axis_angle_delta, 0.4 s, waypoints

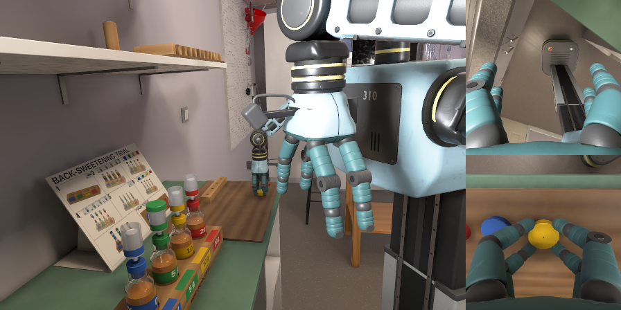R 130 -579 34, 0 0 -100, 48 88 0, 20, tips 19 -18 130, 19 19 130, -19 18 130, -19 -17 130. L 331 199 331, 0 0 -100, 0 -100 0, 112, tips 19 66 131, 19 -66 131, -19 -66 131, -19 66 131. Base. Camera 517 514 485, -24 -94 -25, -96 26 -6

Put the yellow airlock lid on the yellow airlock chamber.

right position: 9.1 10.3 9.2; rotation: -0.21 -0.54 0.82 1.6; gripper: 0.5; thumb: -0.1 0.9 -0.3; index: 0.0 -1.5 -0.5; middle: 0.0 -1.5 -0.5; ring: 0.0 1.5 -0.6
left position: 0.0 0.1 0.0; rotation: -0.83 -0.56 -0.01 0.1
base: 0.0 0.0 0.0
